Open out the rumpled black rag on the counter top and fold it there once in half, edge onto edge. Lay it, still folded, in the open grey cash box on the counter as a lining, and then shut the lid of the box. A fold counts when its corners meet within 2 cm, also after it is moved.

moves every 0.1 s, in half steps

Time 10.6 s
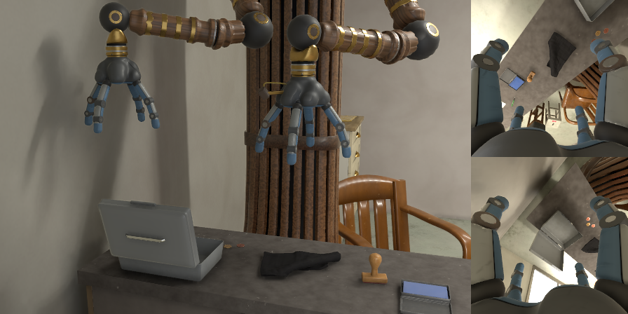C512 R421543588500600500594500465195t500390679i609500679m500609679r391500679e519480626 L544556544500600500406500534195t500610679i610500679m500390679r390500679e633489598

R500500504 L500498504t500499500i499500500m500501500r501500500
R504502502t500506500i494500500m500494500r506500500 L500502504t500494500i494500500m500506500r506500500
R510504501t500512500i489500500m500489500r511500500 L504510502t500489500i488500500m500512500r512500500
R510504501t500511500i489500500m500489500r511500500 L504510502t500489500i488500500m500511500r512500500
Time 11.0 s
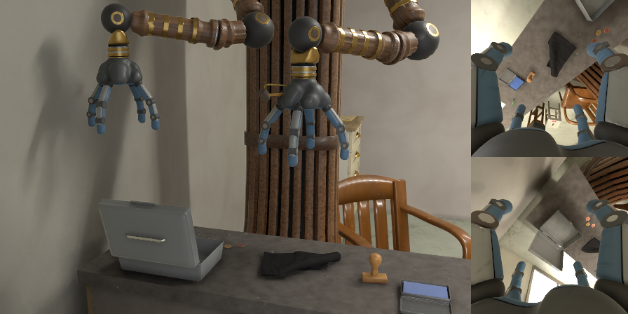C512 R423544588500600500594500466181t500400679i600500679m500600679r400500679e519480626 L544557544500600500406500534181t500601679i600500679m500400679r400500679e633490599

R504502502t500508500i489500500m500489500r511500500 L502504502t500491500i489500500m500511500r511500500
Rt500505500i489500500m500489500r511500500 Lt500494500i489500500m500511500r511500500
Rt500505500i489500500m500489500r511500500 Lt500495500i489500500m500511500r511500500
Rt500506500i489500500m500489500r511500500 Lt500494500i489500500m500511500r511500500
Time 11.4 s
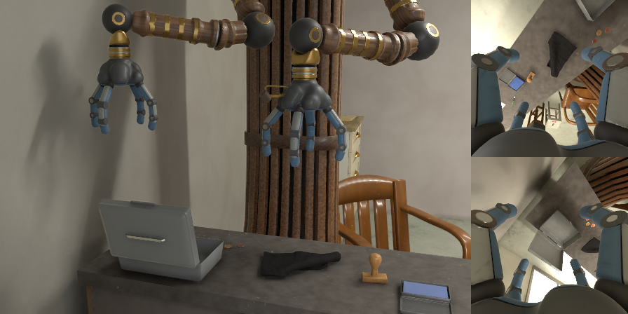C512 R423544588500600500594500465160t500408679i587500679m500587679r413500679e520480626 L544558544500600500406500534159t500592679i586500679m500413679r414500679e633490599

Rt500507500i489500500m500489500r511500500 Lt500493500i489500500m500511500r511500500
Rt500508500i489500500m500489500r511500500 Lt500492500i489500500m500511500r511500500
R498498506t500508500i489500500m500489500r511500500 L500496506t500492500i489500500m500511500r511500500
Rt500509500i489500500m500489500r511500500 Lt500491500i488500500m500512500r512500500
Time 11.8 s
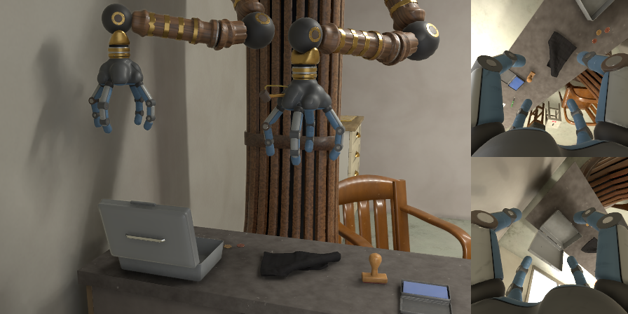C512 R423544588500600500594500465136t500418679i574500679m500574679r426500679e520480626 L544557544500600500406500534135t500582679i573500679m500427679r427500679e633490599

Rt500509500i488500500m500488500r512500500 Lt500491500i488500500m500512500r512500500
Rt500509500i488500500m500488500r512500500 L498498504t500491500i488500500m500512500r512500500
Rt500509500i488500500m500488500r512500500 Lt500491500i488500500m500512500r512500500
Rt500511500i488500500m500488500r512500500 Lt500489500i488500500m500512500r512500500
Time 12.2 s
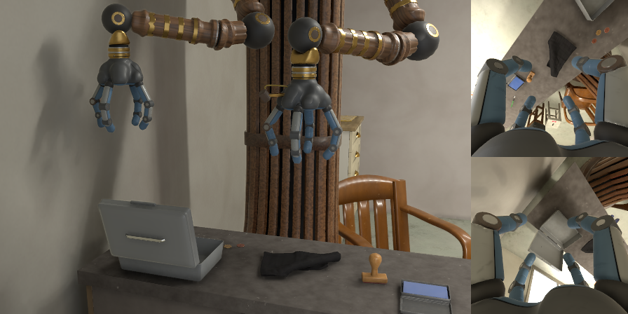C512 R423544588500600500594500465110t500430679i559500679m500559679r441500679e520480626 L544557544500600500406500534109t500570679i558500679m500441679r442500679e633490599

Rt500512500i487500500m500487500r513500500 Lt500488500i487500500m500512500r513500500
Rt500512500i487500500m500487500r513500500e487516515 Lt500488500i487500500m500513500r513500500
Rt500513500i487500500m500487500r513500500e476534535 Lt500487500i487500500m500513500r513500500
Rt500513499i487500499m500487499r513500499e471542542 Lt500487500i487500500m500513500r513500500
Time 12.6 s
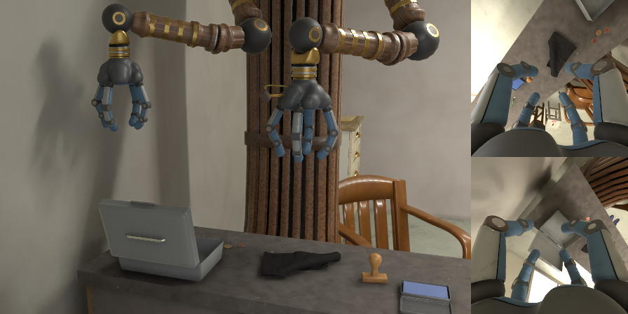C512 R423544588499600501594501465077t500446679i543500679m500543679r457500679e518484631 L544557544500600500406500534077t500553679i543500679m500457679r457500679e633490599

Rt500513499i487500499m500487499r513500499e467540544 Lt500487500i487500500m500513500r513500500
Rt500513500i488500500m500488500r512500500e465536544 Lt500487500i493500500m500511500r507500500
Rt500512500i495500500m500495500r505500500e463534542 Lt500487499i493500499m500506499r506500499
Rt500512500i496500500m500496500r504500500e462532540 Lt500487499m500504499r504500499
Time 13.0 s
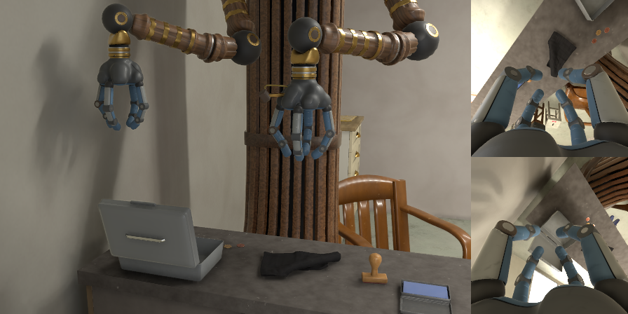C512 R423544588499600501594501465049t500463679i532500679m500532679r468500679e511493641 L544557544500600500406500534048t500536679i532500679m500469679r467500679e633490599

Rt500502499i494500498m500494498r506500498e462528538 Lt500494497i487500495m500512495r513500495
Rt500510495i480500491m500480491r520500491e462524536 Lt500499500i499500500m500501500r502500500
Rt500504500i500500501m500500501r500500501e462522534 Lt500499500i499500500m500501500r501500500
Rt500507498i493500497m500493497r507500497e462520532 Lt500488496i486500493m500514493r514500493
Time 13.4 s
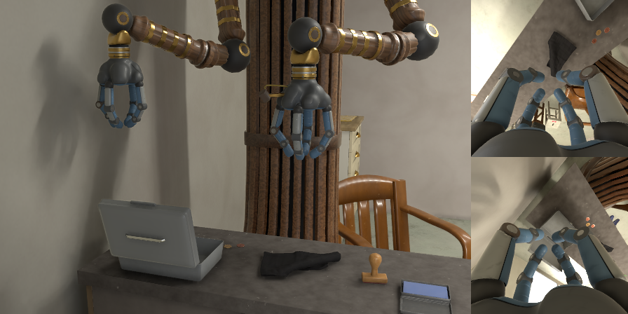C512 R423544588499600501594501465032t500471677i523500676m500523676r477500676e503499651 L544557544500600500406500534038t500531678i527500678m500473678r473500678e633490599

Rt500495503i510500504m500510504r490500504e462516530 Lt500500501i502500501m500498501r498500501
Rt500498501i503500501m500503501r497500501e464514528 Lt500500501i500500501m500500501r501500500
Rt500499502i507500503m500507503r493500503e467512524 Lt500504503i510500505m500490505r490500505
R500500504 Lr494500502
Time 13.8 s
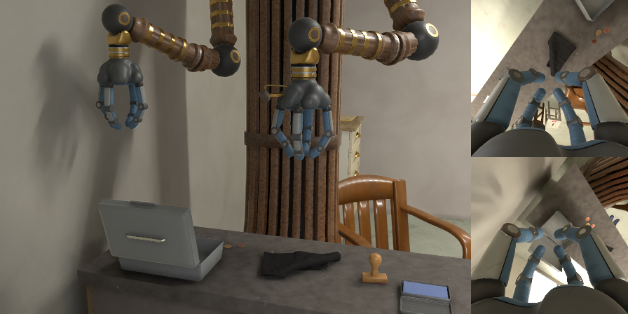C512 R423544588499600501594501465038t500470679i528500678m500528678r472500678e494503658 L544557544500600500406500534037t500529679i527500678m500473678r473500678e633490599

Ri503500501m500503501r497500501 Lm500496501
Li502500500
hold
hold
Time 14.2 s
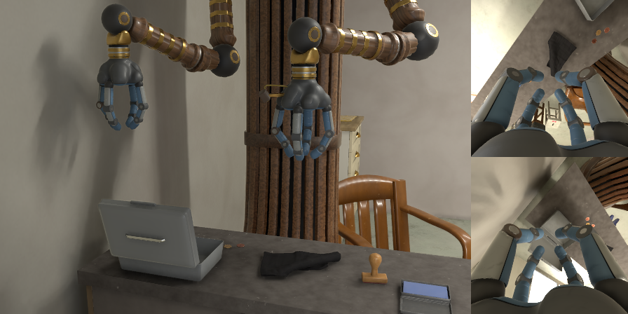C512 R423544588500600500594500465040t500470679i530500679m500530679r470500679e494503659 L544557544500600500406500534039t500530679i530500679m500471679r470500679e633490599

hold
R500502504 L500502504
R500512504e496512498 L500510504e498510496
R500524504e496526496 L500524502e498524494
R500536504e498536494 L500536502e496536496
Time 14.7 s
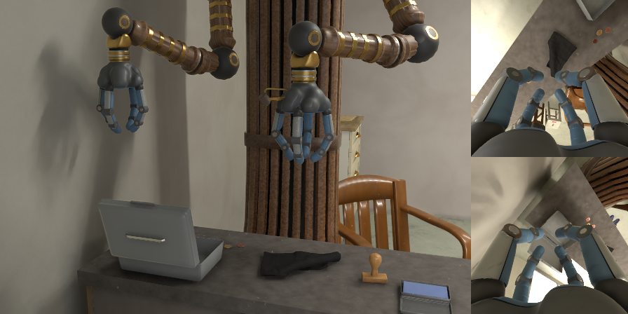C512 R423547588500600500594500465040t500470679i530500679m500530679r470500679e493506660 L544560544500600500406500534039t500530679i530500679m500471679r470500679e633492599

R500546502e500540496 L500546502e496540498
R500550502e500540498 L500550502e496542500
R500544502e500538496 L500542502e496540498
R500538504e500538494 L500536504e498538498
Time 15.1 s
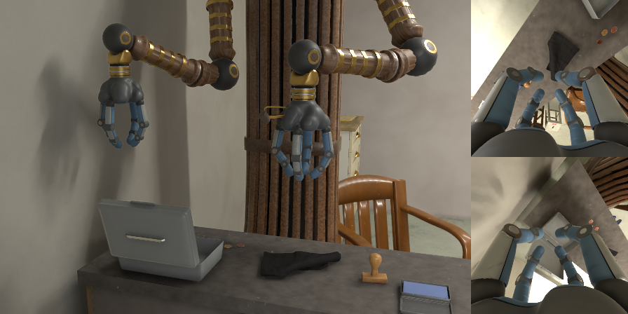C512 R423558588500600500594500466040t500470679i530500679m500530679r470500679e493515660 L544571544500600500406500534039t500530679i530500679m500471679r470500679e633502600

R500538504e502538492 L500536504e498538496
R502538504e502538492 L500538502e498540496
R502538502e500538492 L500538502e496540496
R500538502e500538492 L500538502e496540498
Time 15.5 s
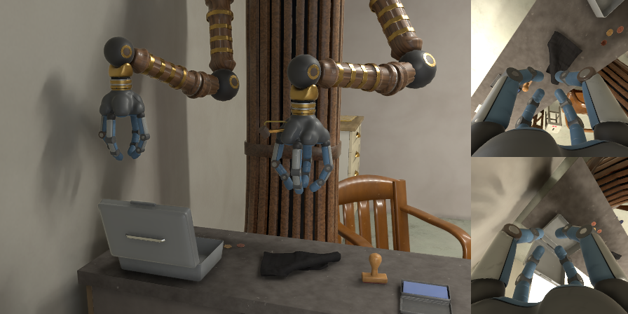C512 R423567588500600500594500465040t500470679i530500679m500530679r470500679e493524660 L544580544500600500406500534039t500530679i530500679m500471679r470500679e633511600

R500538504e500538492 L500536502e498538496
R500538504e500538494 L500538502e498538496
R500534502e502536492 L500534504e498538496
R500524502e503534486 L500524504e498536494
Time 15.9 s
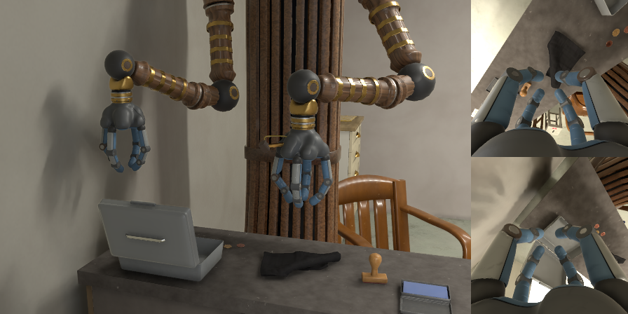C512 R423575588500600500594500465040t500470679i530500679m500530679r470500679e493533660 L544588544500600500406500534039t500530679i530500679m500471679r470500679e633520599

R500510502e503518488 L502510502
Re502502492
hold
L500500504
